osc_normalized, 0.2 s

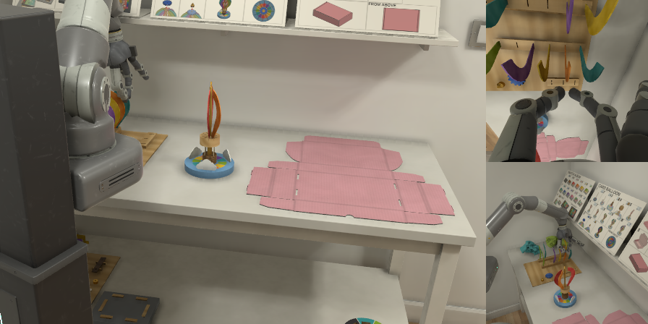R 607 374 167, 13 -11 -99, 92 38 8, 6, tips 0 -16 176, 30 125 157, 0 13 178, -30 125 156. Base. Camera -609 -752 666, 80 45 -41, 51 -86 5

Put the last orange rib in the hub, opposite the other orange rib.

[0.001, 0.012, -0.011, -0.003, -0.001, 0.006, 0.93, 0.000, 0.000, 0.000, 0.000, 0.000, 0.000, 0.000, 0.000, 0.000, 0.000, 0.000, 0.000, 0.000, 0.000, 0.000]
